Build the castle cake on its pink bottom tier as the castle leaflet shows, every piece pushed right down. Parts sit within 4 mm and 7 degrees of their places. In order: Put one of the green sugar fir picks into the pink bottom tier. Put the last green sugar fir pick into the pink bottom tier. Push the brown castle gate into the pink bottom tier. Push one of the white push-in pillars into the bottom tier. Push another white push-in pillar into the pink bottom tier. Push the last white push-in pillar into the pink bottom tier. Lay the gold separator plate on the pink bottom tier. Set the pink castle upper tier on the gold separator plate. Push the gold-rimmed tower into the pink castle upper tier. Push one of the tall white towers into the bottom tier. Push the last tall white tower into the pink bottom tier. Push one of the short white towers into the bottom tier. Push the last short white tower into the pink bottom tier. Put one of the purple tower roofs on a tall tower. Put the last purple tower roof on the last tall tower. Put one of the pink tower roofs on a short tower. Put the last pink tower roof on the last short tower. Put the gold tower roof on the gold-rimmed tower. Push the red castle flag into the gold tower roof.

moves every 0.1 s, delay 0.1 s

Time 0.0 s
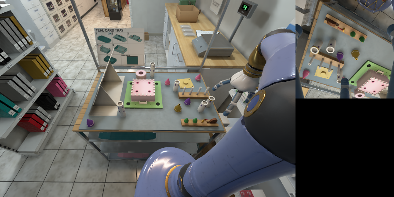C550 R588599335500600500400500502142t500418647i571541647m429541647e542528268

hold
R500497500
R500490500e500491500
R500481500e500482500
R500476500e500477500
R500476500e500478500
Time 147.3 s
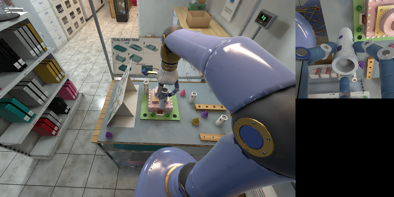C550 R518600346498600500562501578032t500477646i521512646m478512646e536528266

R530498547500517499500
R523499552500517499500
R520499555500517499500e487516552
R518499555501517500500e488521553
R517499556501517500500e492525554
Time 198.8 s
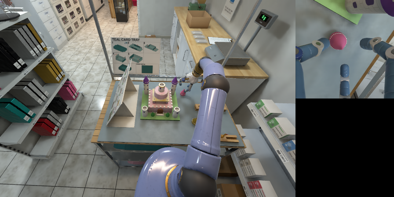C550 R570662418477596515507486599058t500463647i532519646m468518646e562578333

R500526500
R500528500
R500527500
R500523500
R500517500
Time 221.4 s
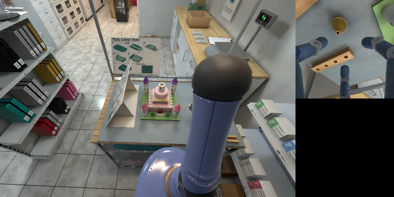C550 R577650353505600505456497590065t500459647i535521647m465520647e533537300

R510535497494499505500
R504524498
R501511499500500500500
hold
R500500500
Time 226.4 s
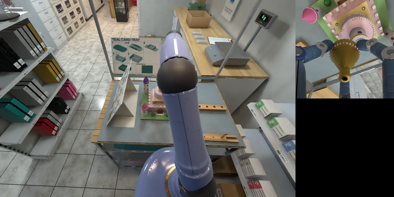C550 R524618387501600499452501588046t500469646i527516646m473516646e515544306

R486507510
R495510504
R499507500
hold
hold
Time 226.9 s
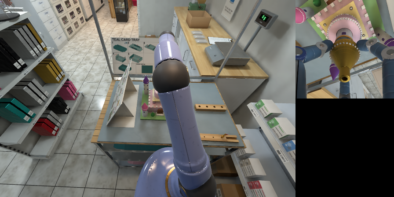C550 R519621391501600499452501588046t500469646i527516646m473516646e512548310

hold
R502504500
R502508500501500501500
R502508500
R501506499
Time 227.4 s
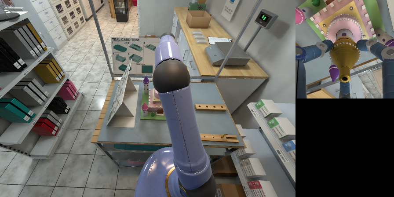C550 R519623391500600500452500588046t500469646i527516646m473516646e513548310

R500505500
R500506500
R501507500
R500507500
R500504500
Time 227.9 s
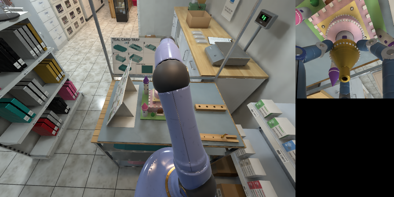C550 R519627391500600500452500588046t500469646i527516646m473516646e512548311

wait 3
Rt500508498i490494497m510493497
Rt500503499i496498499m503498499
Rt500499500i501500500m499500500
Rt500499500i501501500m499501500
R500501500t500498500i502501500m499501500
Rt500498500i502501500m498501500
Rt500494500i505503500m495503500
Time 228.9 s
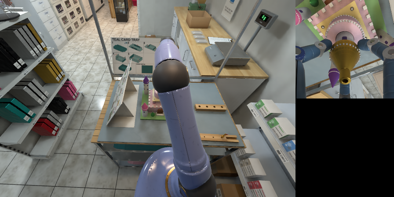C550 R519627390500600500452500588052t500467646i529517647m470517646e512549311

hold
Rm497502500
Ri502501500
hold
hold
R500493500
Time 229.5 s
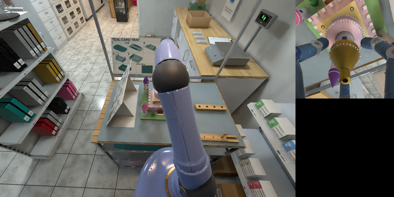C550 R519627390500600500452500588062t500461646i533520647m466520646e512548311

R500484500
R500473500
R500465500
R500463499
R500464500e502499499
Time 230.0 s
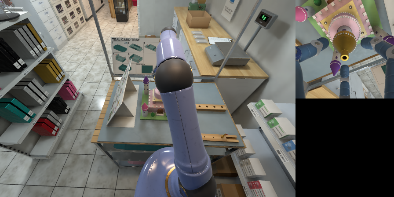C550 R519615391500600501452499588062t500461646i534520647m466520646e514547309

R500471500e501500501
R500482500e501501502
R501491500
hold
hold
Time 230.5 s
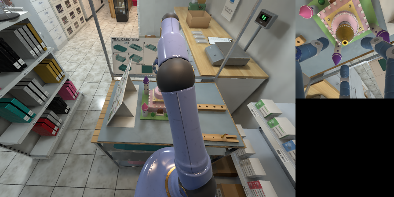C550 R520604391500600500452500588062t500461646i534520647m466520646e515546309

hold
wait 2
R499500499499499500500e504499502
R498500499497499500500e510499504
R498499499497499500500e514500505
R498496500497499500500e517500505
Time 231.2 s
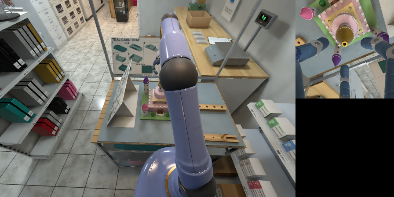C550 R519604390500600498451502587062t500461646i534520647m466520646e517546310

R498491499e520499504
R499486500e521498503
R501483501501500500500e521498501
R502481501502500500500e519497500
R502480500503501500500e516497498
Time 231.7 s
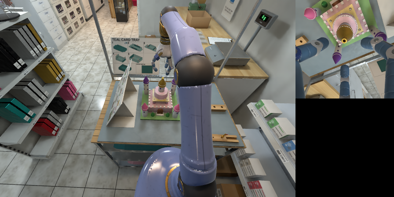C550 R519598390500600497451503587062t500461646i534520647m466520646e527546312

R502483500503501501500e512498498
R502489500e508499499
R501495501e504500500
R500499500500500500500e501500500
hold
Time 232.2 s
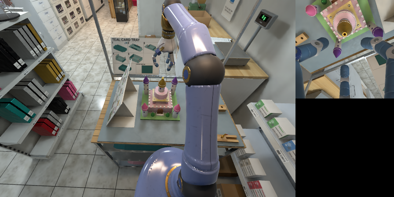C550 R519592391499600500451500587062t500461646i534520647m466520646e532545311

hold
R507504495i499499500m501500500
R514510490t500506500i494496500m506497500
R525516482t500511500i490494500m510494500
R532521477t500511500i490494500m510494500
